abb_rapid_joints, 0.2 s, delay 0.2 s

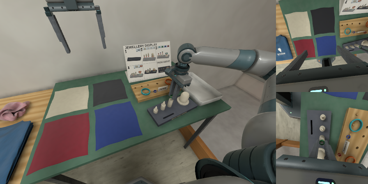R joints 99 70 -96 124 94 -90 -36, 477 -379 120, 0 0 -100, 100 1 0, 22. L joints 129 10 -105 71 -52 97 -122, 612 16 410, 0 0 -100, 0 -100 0, 128. Torso joints 686. Base. Head -20 43. Camera 133 -31 566, 68 -25 -68, -34 -94 0
T_ROB_R: MoveAbsJ [99.3,69.7,-96.0,123.8,93.8,-90.4,-36.4], vmax, fine, tool0;
T_ROB_R: g_MoveTo 22.1;
T_ROB_L: MoveAbsJ [128.7,10.4,-104.6,71.0,-52.2,96.6,-122.1], vmax, fine, tool0;
T_ROB_L: g_MoveTo 128.0;
Set_torso [685.7];
Set_base [0.0,0.0,0.0];
Set_head [-20.2,43.0];

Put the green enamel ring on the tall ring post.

T_ROB_R: MoveAbsJ [97.2,69.9,-96.7,124.0,91.7,-88.5,-36.4], vmax, fine, tool0;
T_ROB_R: g_MoveTo 19.7;
